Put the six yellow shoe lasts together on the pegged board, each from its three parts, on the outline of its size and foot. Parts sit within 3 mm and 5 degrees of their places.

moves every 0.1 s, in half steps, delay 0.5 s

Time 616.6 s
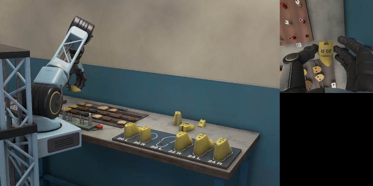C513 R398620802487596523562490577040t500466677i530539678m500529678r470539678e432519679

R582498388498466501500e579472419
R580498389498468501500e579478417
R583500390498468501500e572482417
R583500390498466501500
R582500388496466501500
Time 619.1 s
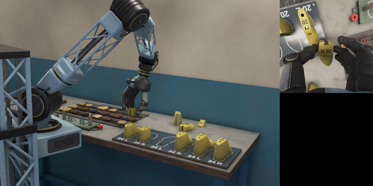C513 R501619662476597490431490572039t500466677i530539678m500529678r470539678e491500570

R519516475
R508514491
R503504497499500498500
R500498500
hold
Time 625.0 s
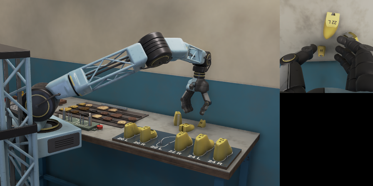C513 R584625692497600499419498559053t500461675i530537678m500537678r470537678e517540601

hold
hold
hold
R501514502t500501500i500498500m500498500r500499500
R501528502502502499500t500500501i500499500m500499500r500500501
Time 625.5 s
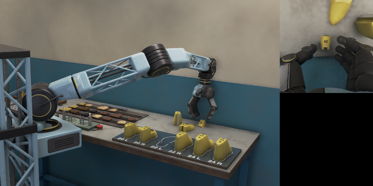C513 R591633697499600500419500559052t500461675i530537678m500537678r470537678e519549609

R501542502t500506499i500497499m500497499r500497499
R502540499t500501500i500499500m500499500r500499500
R500534500t500501500r500499500
R500522500t500508499i500496500m500496500r500495500
R500510500t500501500i500499500m500499500r500499500
Rt500502500i500499500m500498500r500499500
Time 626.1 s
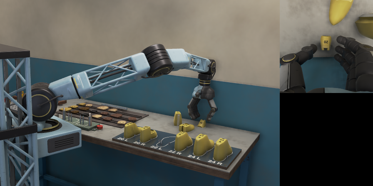C513 R591637698500600501420500559051t500461676i530536678m500536678r470537678e519550609

Rt500498500m500501500
hold
Rt500505500m500492500
hold
hold
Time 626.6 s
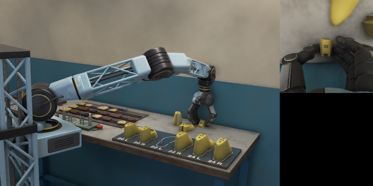C513 R591643698500600501420500560043t500467675i530533678m500533678r470533678e520553609

hold
Rt500502501m500497500
Rt500503501m500496500
Rt500504501m500495500
Rm500494499
Rt500504500m500493499
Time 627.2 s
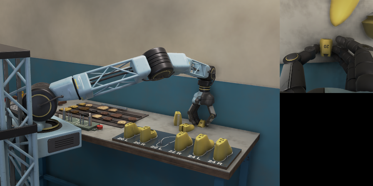C513 R591643698500600501420500560032t500470676i530533678m500526678r470534678e520553609

Rt500504499m500492498
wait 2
R497482499
R494460495500506500500e495478491
R483428486500520500500e489452478
R469414474500538500500e482430462
R452420461500556500500e475412447
R439440452500570500500e469408441
R433466448501576502500e465412442
R431486446499580503500e460418447
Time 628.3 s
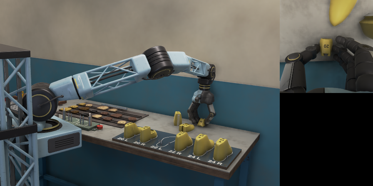C513 R591638697500600501421500562030t500471677i530533678m500525679r470534678e519548607

R430496444499582503500e458422454
R430500442501584502500e453422458
R427500441501584502500e445422465
R426498439501586502500e439422471
R425498440501588502500e435424479
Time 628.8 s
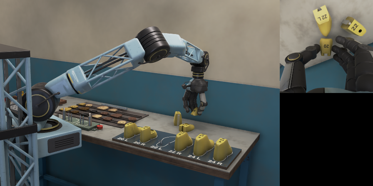C513 R577623686501600501466500594030t500471677i530533678m500525679r470534678e511525592

R422498438501590502500e429424482
R421500437501592502500e424426490
R421498437501592502500e419428496
R421498437501592502500e416432499
R420498437501592502500e415438503
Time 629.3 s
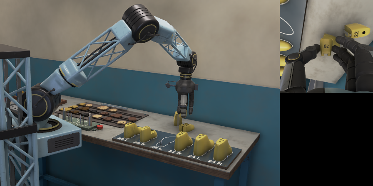C513 R560623673502600500532499595030t500471677i530533678m500525679r470534678e499508585

R420500437499594503500e414444506
R420498437499594503500e414448506
R425498440500590500500e416454507
R433498446500578500500
R446500456501562502500
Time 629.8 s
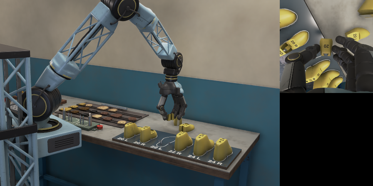C513 R538623655502600501594498534030t500471677i530533678m500525679r470534678e474485582

R467500475499540503500
R484500488498520501500
hold
R499500498
hold
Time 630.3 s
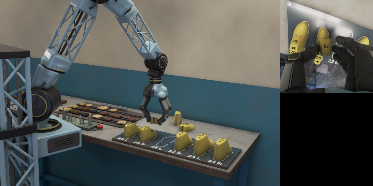C513 R519623640502600500591498459030t500471677i530533678m500525679r470534678e454474584

hold
R500504500501500502500
R500508500499500504500
R500514500
R500516500
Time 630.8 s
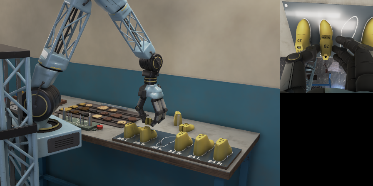C513 R516623637502600499585498447030t500471677i530533678m500525679r470534678e452473584

R497518499
R499520496
R499526498
R499530498
R498528501
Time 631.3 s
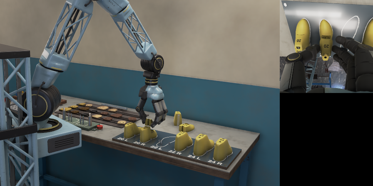C513 R516624637500600499585500447030t500471677i530533678m500525679r470534678e454474584

R500520500
hold
hold
hold
Rt500492500m500509500
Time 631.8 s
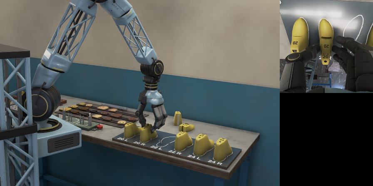C513 R516631637500600499585500447030t500471677i530533678m500525679r470534678e459477586

Rt500487499m500510500
Rt500483499m500510500
Rt500495499m500507499
Rt500504500m500502500
Rt500508500m500499500
Rt500507500
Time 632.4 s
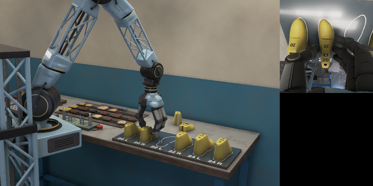C513 R516633637500600499585500447036t500468677i530533678m500528679r470534678e460477586

hold
Rt500503500
hold
hold
hold
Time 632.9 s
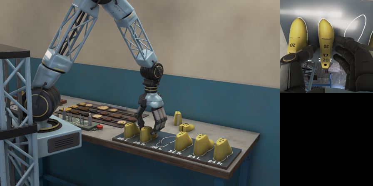C513 R516633637500600499585500447048t500464676i530533678m500535679r470534678e460477586

R500482500t500495499i500502500m500501499r500502500
R500464500t500495499
R502456506500498500500t500496500m500501500e473486487
R509462514500496500500
R527478538500490500500
R541490565500484500500
R558500591500478500500
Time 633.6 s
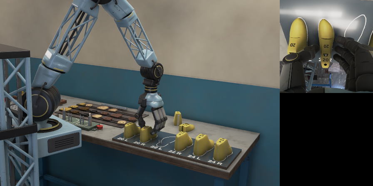C513 R516631637500600499585500447046t500465676i530534678m500534678r470534678e457476586

R571502606502474499500e582548533
R576500615502472499500e585554538
R576500615502472499500e583558545
R574500615501470497500e577562551
R574500615501470497500e572568555
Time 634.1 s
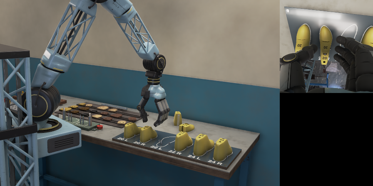C513 R521624644500600499588499453050t500462676i530535678m500535678r470535678e459477586

R574500615501470497500e567572559
R573500613501472497500e561574562
R565500599501476497500
R552500580502480499500
R533502551502486499500
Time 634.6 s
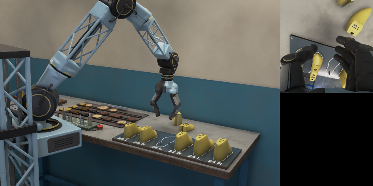C513 R541624675500600499598500478050t500462676i530535678m500535678r470535678e484495600

R519504526
R507502508501498497500
hold
hold
hold
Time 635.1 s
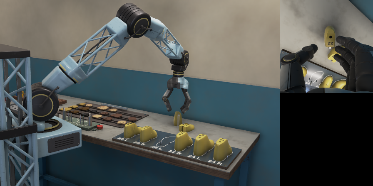C513 R557624700500600499600500500050t500462676i530535678m500535678r470535678e496511614

R499516498
R501536497502502499500
R502550499
R500548500
R498538501e511516503
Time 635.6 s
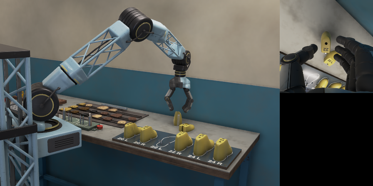C513 R558624702501600500600499502050t500462676i530535678m500535678r470535678e496512615

R498526501e510512499
hold
R500502500
hold
hold
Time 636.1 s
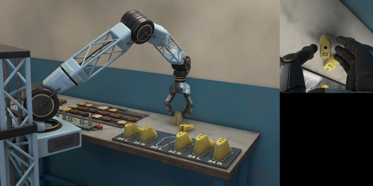C513 R558634702501600501600499501050t500462676i530535678m500535678r470535678e498516616

Rt500511500m500489500
hold
Rm500489500
hold
Rt500505499m500496499
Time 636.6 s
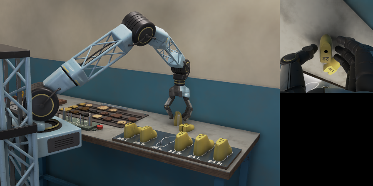C513 R558636702501600501600499501050t500462676i530535678m500535678r470535678e499516616

Rt500506499m500494498
Rt500507499m500491498
Rt500508498m500489497
Rm500487496
Rt500508498m500485496
hold
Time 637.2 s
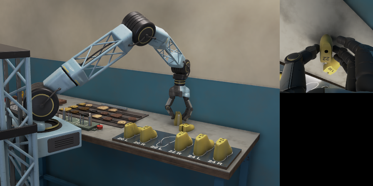C513 R558636702501600501600499501029t500473676i530535678m500525679r470535678e499516616

hold
R499482498500498500500
R498460494500494500500
R492428480500482500500
R485410459500464500500
R479416433500442500500e476446424
R473440412498426501500e481454407
R470472403499418503500e486462402
R466488399499414503500e487470404
R466498399499412503500e487476404
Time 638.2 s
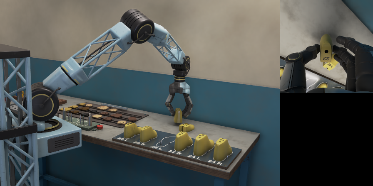C513 R557627699501600501600499510028t500473676i530535678m500524679r470535678e495509611

R466500399498412501500e487482404
R466498399498412501500
R466500399499414503500
R467498401499414503500
R470498403499416503500e480498403
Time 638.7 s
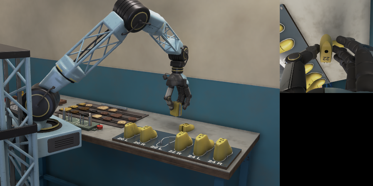C513 R550616677501600501571499570028t500473676i530535678m500524679r470535678e491499586

R468498405499418503500e480504402
R470500405499418503500e478506402
R468500405498416501500e474508403
R468502405500416500500e473514400
R471516415500424500500e480524408
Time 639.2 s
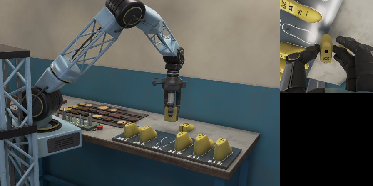C513 R542616651501600500501500600028t500473676i530535678m500524679r470535678e485495562

R477534426499436503500
R483542451499456503500
R489540472498474501500
R495526489500490500500
hold
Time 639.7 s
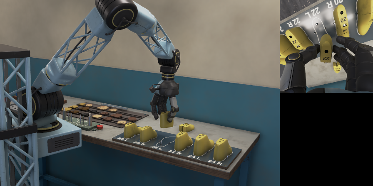C513 R534617627501600500434500575028t500473677i530535678m500524679r470535678e479498536

R502498499500500500500
hold
hold
R500502500
R498508501
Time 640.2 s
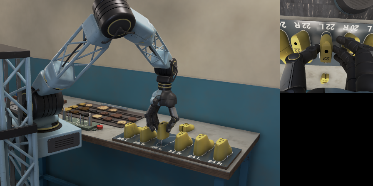C513 R530626618500600500415500553028t500473677i530535678m500524679r470535678e480503529

R498512501
R500514500
R500518500
R498522501
R498524501
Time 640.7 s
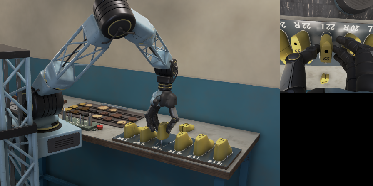C513 R531626618500600500415500553028t500473676i530535678m500524679r470535678e480503529

R500522500
R500514500
R500504500
Re502506493
hold
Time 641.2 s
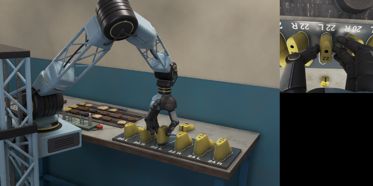C513 R530631618500600500415500553028t500473676i530535678m500524679r470535678e482505530

hold
Rt500494500m500506500
Rt500485500m500510500
R500500500t500483499m500509499
R500502500t500488499m500507500
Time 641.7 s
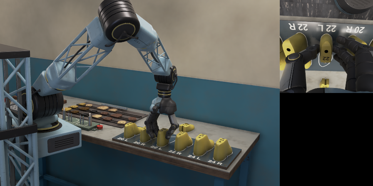C513 R531633618500600500415500553028t500473677i530535678m500524679r470535678e484506530

Rt500500499m500501500
Rt500506500m500498500
Rt500507500
Rt500505500
Rt500503500
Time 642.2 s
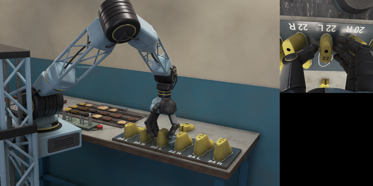C513 R531633618500600500415500553049t500459676i530535678m500532679r470535678e484507529

hold
hold
R500480500t500498500m500504499
R501462502t500494500i500504500m500507499r500503500
R502450506t500491500i500507500m500510500r500507500
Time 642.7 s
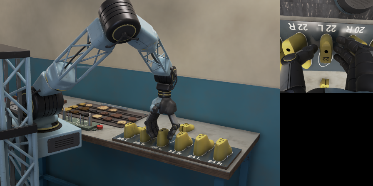C513 R531634618500600500415500553044t500464676i530535678m500531679r470535678e484507529

R509454516t500490500i500509500m500511500r500509500
R525470540499500503500
R540488567497498503500m500504500e554520552
R551500589495498504500e573532572
R555502596494500502500e574538584
R559500601494500502500e570540591
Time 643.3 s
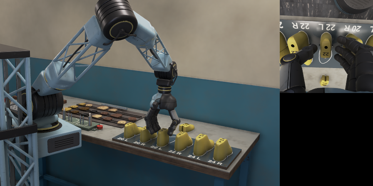C513 R531626618500600500415500553057t500459676i530540678m500539678r470540678e480503530

R562500604494500502500e568544596
R563500608494500502500e564546604
R564500610494498502500e559550607
R564504610494498502500e554554611
R558520599e547558605
